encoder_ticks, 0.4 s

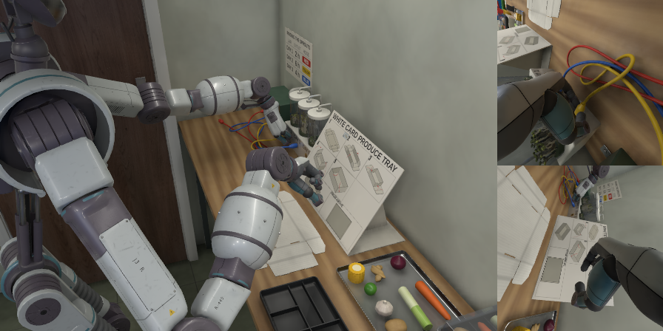R joints 19 42 -9 127 24 -65 -29, 633 -317 999, 53 -43 -73, 67 74 5, 16, tips 24 33 134, 26 84 135, 9 54 93. L joints 70 17 -36 37 66 -65 -132, 964 235 840, 66 7 -74, 34 86 39, 4, tips 29 -41 133, 27 -74 134, 9 -56 78. Torso joints 538. Base. Camera -83 -1052 1730, 46 71 -53, 82 -58 -6
2268,2521,1943,3498,2323,1305,1723,16,24,33,134,26,84,135,9,54,93,2850,2238,1640,2464,2800,1313,549,4,29,-41,133,27,-74,134,9,-56,78,538,0,0,2048

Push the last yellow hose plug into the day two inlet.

2266,2521,1942,3496,2323,1307,1722,16,24,33,134,26,83,135,9,54,93,2853,2236,1641,2458,2801,1315,547,0,28,-64,121,31,-52,122,9,-56,78,539,0,0,2048
